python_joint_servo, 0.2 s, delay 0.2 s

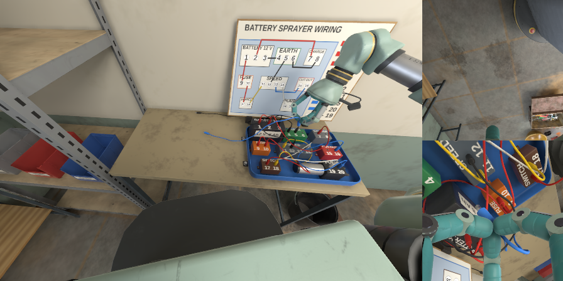R joints 103 72 -94 93 -104 119 61, 421 -398 179, -12 35 -93, -21 91 37, 3, tips 0 -9 131, 9 4 133, -9 4 133. L joints 167 79 -116 129 -121 165 -107, 219 383 326, 0 0 -100, 0 -100 0, 142, tips 0 82 147, 71 -41 147, -71 -41 147. Torso joints 350. Base. Head -10 50. Camera 99 -14 530, 63 -11 -77, -17 -99 0
right.servo_j([1.806, 1.254, -1.638, 1.630, -1.817, 2.081, 1.064])
right.gripper.move(0.003)
right.move_thumb(0.000, -0.009, 0.131)
right.move_index(0.009, 0.004, 0.133)
right.move_middle(-0.009, 0.004, 0.133)
left.servo_j([2.911, 1.387, -2.029, 2.253, -2.112, 2.883, -1.872])
left.gripper.move(0.142)
left.move_thumb(0.000, 0.082, 0.147)
left.move_index(0.071, -0.041, 0.147)
left.move_middle(-0.071, -0.041, 0.147)
torso.move(0.350)
base.move(0.000, 0.000, 0.000)
head.move(-0.173, 0.874)

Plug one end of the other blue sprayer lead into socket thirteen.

right.servo_j([1.581, 1.372, -1.672, 1.523, -1.623, 1.896, 0.822])
right.gripper.move(0.000)
right.move_thumb(0.000, -0.007, 0.130)
right.move_index(0.002, 0.001, 0.128)
right.move_middle(-0.002, 0.002, 0.128)
left.servo_j([2.910, 1.386, -2.031, 2.251, -2.114, 2.882, -1.874])
